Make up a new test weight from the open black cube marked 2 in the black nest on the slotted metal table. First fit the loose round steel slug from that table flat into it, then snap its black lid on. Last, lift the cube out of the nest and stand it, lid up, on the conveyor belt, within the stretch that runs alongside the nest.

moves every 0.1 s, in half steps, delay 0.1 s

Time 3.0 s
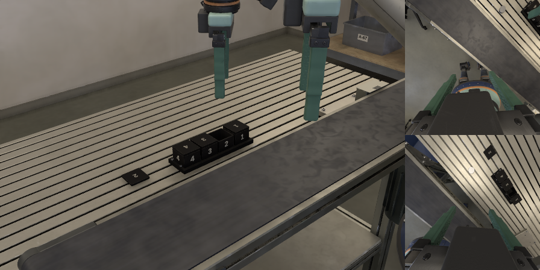C530 R504589446500600500512500599080e568541477 L531568387500600499512501599080e551523320

hold
R499500497
R499504491496504501500
R497510476487510500500
R494514460479516500500e499508504
R491516444469522498500e498508506
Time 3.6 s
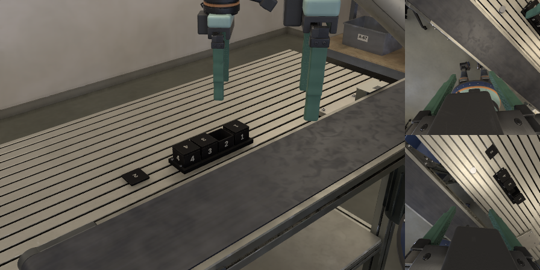C530 R504590444500600496515504599080e568541478 L531568387500600499512501599080e551523320

R489516429461530498500e498512508
R487512418454540494500e497516510
R483504408447548487500e494520511
R479494403439556480500e494524513
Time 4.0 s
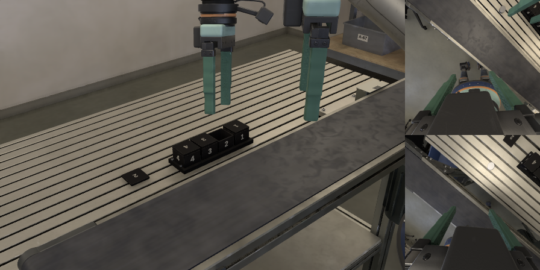C530 R502593429498595468538530588080e567544479 L531568387500600499512501599080e551523320

R472480403433562472500e496526513
R462466408429570460500e496528513
R452456420424576450500e495530515
R439450441419580438500e499532516
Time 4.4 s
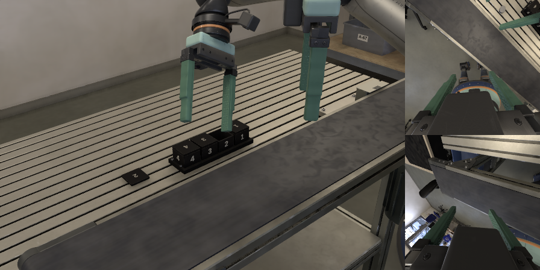C530 R496589408492571430578548539080e565549481 L531568387500600499512501599080e551523320

R426450468418582429500e499532516
R414458493414584420500e499532516
R405474520412582413500
R402496550412582407500
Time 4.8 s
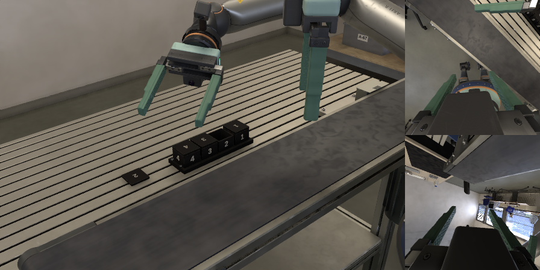C530 R480579400467530411594499465080e565555484 L531568387500600499512501599080e551523320

R405524572411580404500
R415554588412578402500
R431580596415576405500
R452602598420574409500
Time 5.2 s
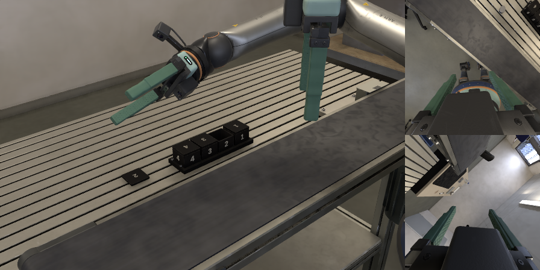C530 R460584414431514429532418453080e565563487 L531568387500600499512501599080e551523320

R474618593425572413500
R496626583432568419500
R517626573442562427500
R531618560450558433500
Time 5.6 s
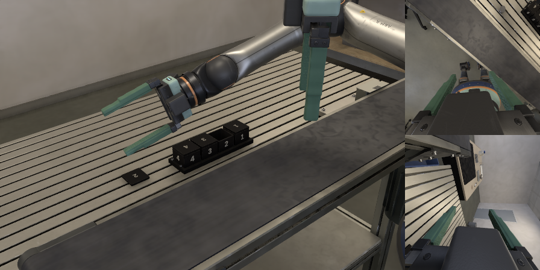C530 R454608434415535459458410509080e566568490 L531568387500600499512501599080e551523320

R538602546457550444500
R541588534465544453500
R540572526473536460500
R532552517483526469500
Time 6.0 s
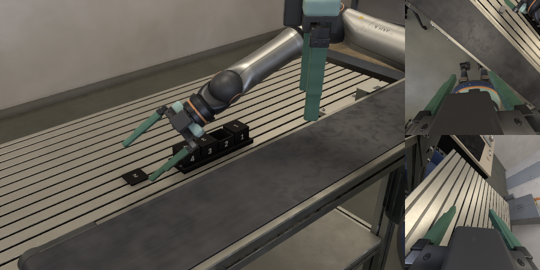C530 R462632445424560476438445556080e567572491 L531568387500600499512501599080e551523320

R522534509490516480500
R511516504495508490500
R504504501
R500500500
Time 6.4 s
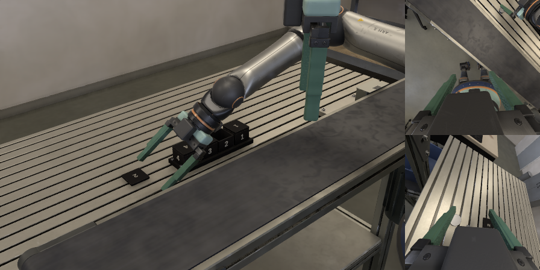C530 R467640447432570480439461569080e568574492 L531568387500600499512501599080e551523320

hold
hold
R502502501501500496500
R503504499501502492495
R504508499501504484500
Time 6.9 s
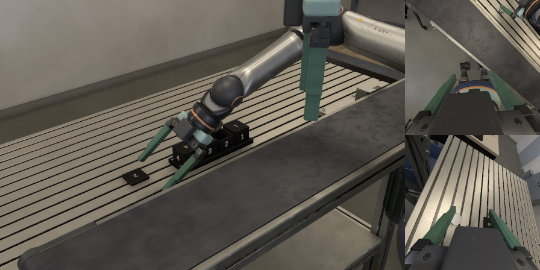C530 R468640447433572480439462570080e567573491 L531568387500600499512501599080e551523320

R506510500501504477493
R507512498502506473500
R509514497502506467495
R509514497503506465500e469490467
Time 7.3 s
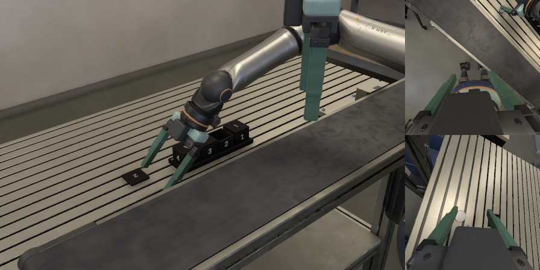C530 R469643447446583483436473572066e563572488 L531568387500600499512501599080e551523320

R511514497502508467495e465492464
R511514497502508467500
R514514496502506467497
R511512497502506469500
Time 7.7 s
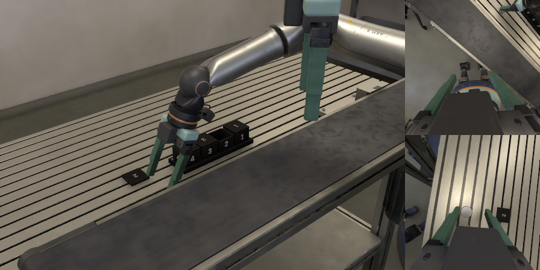C530 R472646446469594487434489575058e556571480 L531568387500600499512501599080e551522320

R509510499502506473500
R507508498502504482500
R505504497502502488500
hold
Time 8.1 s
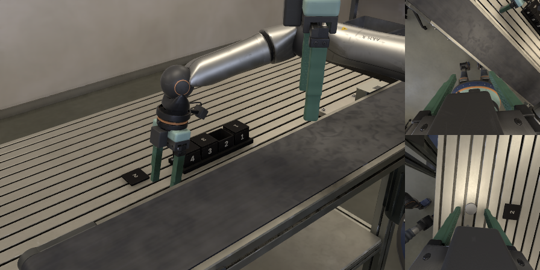C530 R474648446485598489436499577057e550573473 L531568387500600499512501599080e551522320

hold
hold
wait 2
R500512500498500499500
R502524501
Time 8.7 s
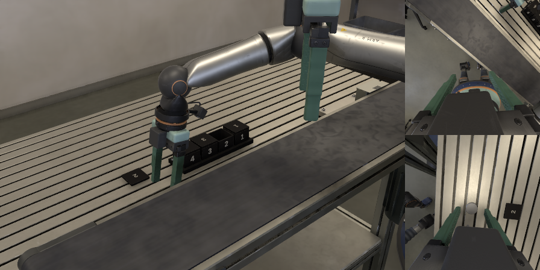C530 R474648446486598489436500577057e549573471 L531568387500600499512501599080e551522320

R502534501
R502536501
R502532501
R500522500
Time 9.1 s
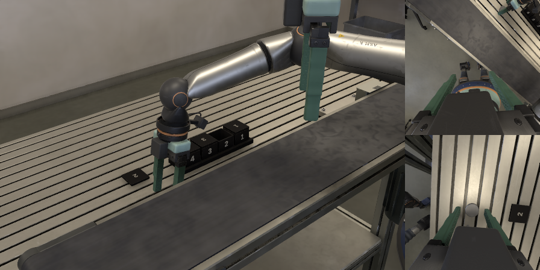C530 R474655446487598488436501577057e549577471 L531568387500600499512501599080e551522320

R500512500
hold
hold
R500500500500500500460
R500500500500500500460
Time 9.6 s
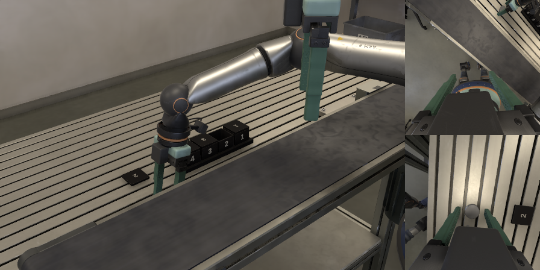C530 R474657446487598488436500577057e549579471 L531568387500600499512501599080e551522320

R500500500500500500460
R500500500500500500460
R500500500500500500465
hold
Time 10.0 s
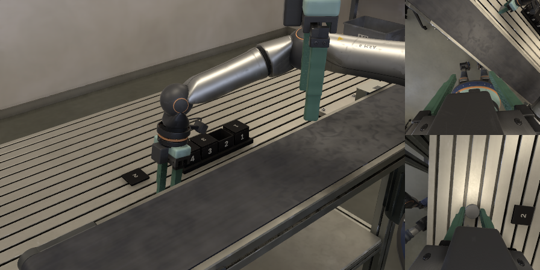C530 R474657446487598488436500577035e549579471 L531568387500600499512501599080e551522320

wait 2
R500484500e497484497
R500466500
R500440500
R504422506
